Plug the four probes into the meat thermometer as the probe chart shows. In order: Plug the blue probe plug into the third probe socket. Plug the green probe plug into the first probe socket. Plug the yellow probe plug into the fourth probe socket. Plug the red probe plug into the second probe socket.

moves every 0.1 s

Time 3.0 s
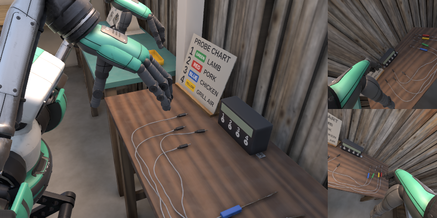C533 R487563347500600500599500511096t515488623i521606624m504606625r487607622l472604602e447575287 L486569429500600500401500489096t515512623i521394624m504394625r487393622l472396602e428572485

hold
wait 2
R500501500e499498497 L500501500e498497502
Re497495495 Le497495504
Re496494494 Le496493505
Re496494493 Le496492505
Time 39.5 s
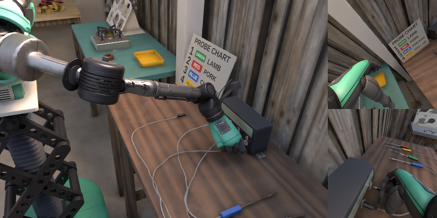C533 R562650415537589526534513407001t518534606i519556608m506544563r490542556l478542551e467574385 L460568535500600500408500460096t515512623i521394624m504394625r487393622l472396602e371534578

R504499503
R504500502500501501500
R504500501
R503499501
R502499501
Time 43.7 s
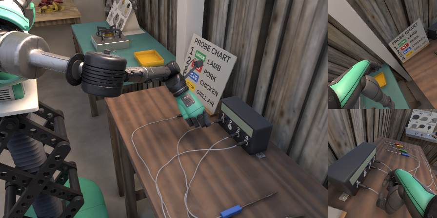C533 R537645444540589521536506407008t517531606i518563608m506544574r490539564l479539558e468571388 L460569536500600500408500460096t515512623i521394624m504394625r487393622l472396602e371534578

R465504534498498498500r500501502l500500501
R466504534498498499500l500500501
R467504533498498499500e505502522
R469504529498499498500
R473503525499499498500
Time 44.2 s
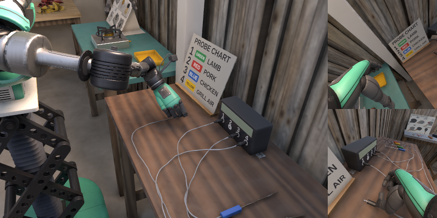C533 R519647461543588519539501408008t517531606i518563608m506544574r490540566l479539559e471573398 L460569536500600500408500460096t515512623i521394624m504394625r487393622l472396602e371535578

R481503519499499499500
R488502512
R494501505
R498500502
hold
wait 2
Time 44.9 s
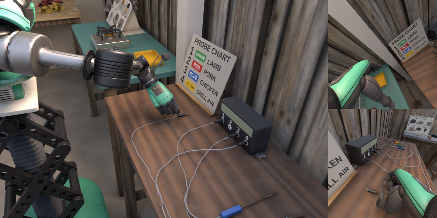C533 R514648465543588519539500408008t517531606i518563608m506544574r490540566l479539559e471575403 L460569536500600500408500460096t515512623i521394624m504394625r487393622l472396602e371535578

R509507504t500498500i500502500
R518515508
R517519508t500498500
R511518506
R505514503500500500500
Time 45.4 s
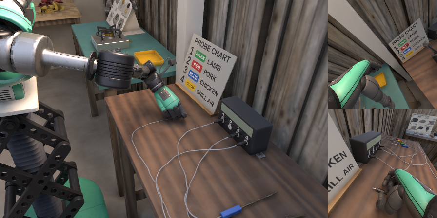C533 R521655469543588518539500408011t517529606i518565608m506544574r490540566l479539559e471579409 L460569536500600500408500460096t515512623i521394624m504394625r487393622l472396602e371535578

R501510501
R500505500
hold
hold
Rt500503500i500497500
Rt500505500i500494500
